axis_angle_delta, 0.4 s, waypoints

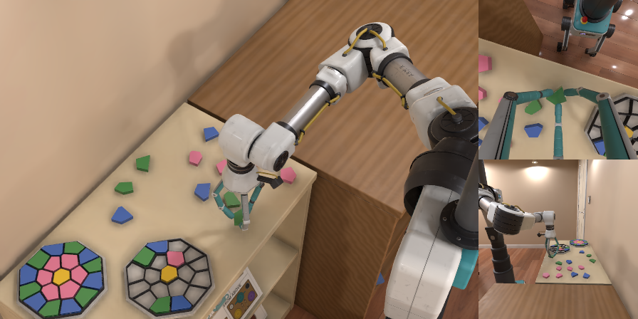R 441 -162 44, 0 0 -100, 37 93 0, 26, tips 0 -19 199, 16 10 198, -17 10 199. Base. Camera 54 676 1418, 26 -57 -78, -90 -43 1

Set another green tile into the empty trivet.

position: 1.5 5.9 0.0; rotation: 0.00 0.00 1.00 43.0; gripper: 1.1; thumb: 0.0 1.0 -0.3; index: -1.1 -0.7 -0.4; middle: 1.2 -0.9 -0.5
base: 0.0 0.0 0.0
